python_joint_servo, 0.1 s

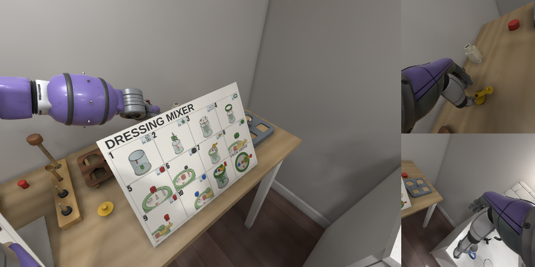R joints 5 135 31 116 111 -58 48, 416 -222 1326, 0 0 -100, 100 0 0, 96, tips 15 -12 123, 21 106 124, 4 106 125, -13 107 122. L joints 100 74 -113 97 41 -47 73, 489 446 966, 3 8 -100, -92 -39 -6, 28, tips 15 -25 125, 24 -68 126, 6 -68 125, -10 -40 66. Torso joints 521. Base. Head 28 42. Camera 99 39 1424, 66 35 -67, 47 -88 0
right.servo_j([0.080, 2.352, 0.535, 2.016, 1.940, -1.018, 0.832])
right.gripper.move(0.096)
right.move_thumb(0.015, -0.012, 0.123)
right.move_index(0.021, 0.106, 0.124)
right.move_middle(0.004, 0.106, 0.125)
right.move_ring(-0.013, 0.107, 0.122)
left.servo_j([1.739, 1.288, -1.979, 1.700, 0.719, -0.819, 1.271])
left.gripper.move(0.028)
left.move_thumb(0.015, -0.025, 0.125)
left.move_index(0.024, -0.068, 0.126)
left.move_middle(0.006, -0.068, 0.125)
left.move_ring(-0.010, -0.040, 0.066)
torso.move(0.521)
base.move(0.000, 0.000, 0.000)
head.move(0.490, 0.733)

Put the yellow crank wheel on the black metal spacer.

right.servo_j([0.087, 2.351, 0.537, 2.016, 1.942, -1.022, 0.831])
left.servo_j([1.725, 1.258, -2.032, 1.662, 0.669, -0.766, 1.341])
left.move_ring(-0.010, -0.040, 0.067)
torso.move(0.520)
head.move(0.488, 0.731)
